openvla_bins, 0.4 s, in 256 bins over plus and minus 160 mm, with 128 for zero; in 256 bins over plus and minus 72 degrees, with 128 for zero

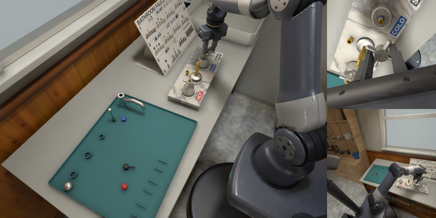R 206 -267 915, 1 60 80, 93 -30 22, 32. Base. Camera 749, -2 -59 -81

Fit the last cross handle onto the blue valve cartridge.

125 111 158 128 129 130 0 128 128 128
